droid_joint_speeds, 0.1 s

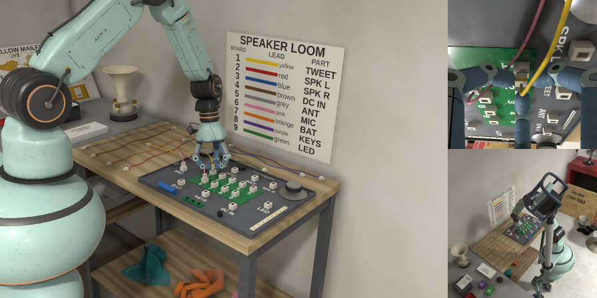R joints 4 41 106 -21 32 43, 464 -85 30, -5 -19 -98, 87 -49 5, 19, tips 0 -17 133, 15 9 132, -15 9 132. Torso joints 306. Base. Camera -412 -900 603, 69 61 -39, 67 -74 2

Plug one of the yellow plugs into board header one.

[0.00, 0.00, 0.00, 0.00, 0.00, 0.00, 0.86, 0.000, 0.000, 0.000, 0.000, 0.000, 0.000, 0.000, 0.000, 0.000, 0.000, 0.000, 0.000, 0.00]
